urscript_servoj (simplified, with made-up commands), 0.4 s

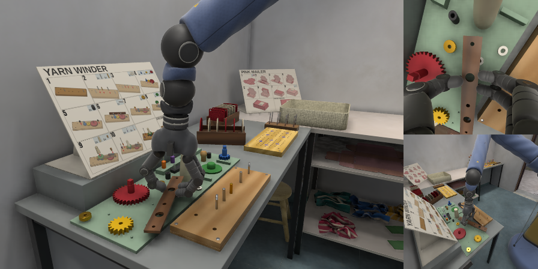R joints -31 127 6 117 -45 10 -60, 634 -550 31, 10 -1 -99, -96 -28 -9, 26, tips 0 -26 159, 15 23 159, -15 22 160. Torso joints 568. Base. Camera 320 -13 373, 38 -88 -29, -92 -39 0
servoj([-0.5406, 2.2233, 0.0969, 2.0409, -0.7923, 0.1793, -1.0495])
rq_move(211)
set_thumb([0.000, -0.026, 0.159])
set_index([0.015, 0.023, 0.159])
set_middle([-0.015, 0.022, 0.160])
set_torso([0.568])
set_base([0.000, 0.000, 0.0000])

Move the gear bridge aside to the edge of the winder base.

servoj([-0.4730, 2.2541, 0.0748, 2.0568, -0.7993, 0.2575, -1.2542])
rq_move(236)
set_thumb([0.000, -0.017, 0.154])
set_index([0.015, 0.018, 0.158])
set_middle([-0.015, 0.017, 0.158])
